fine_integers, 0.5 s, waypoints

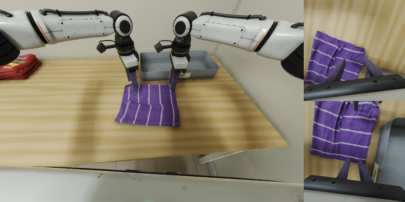R 541 -82 61, 0 0 -100, 100 8 0, 32. L 537 125 62, 0 0 -100, 88 48 0, 70. Base. Head 3 53. Camera 144 4 435, 60 3 -80, 5 -100 0
54069,-8177,6138,-21327,-23023,11,3189,53699,12452,6219,16064,26986,-36,7019,0,0,0,517,9206

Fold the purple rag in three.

56672,-7645,5446,-21438,-22920,27,3189,56135,13659,5940,19387,24697,-44,4879,2,0,2,529,9186
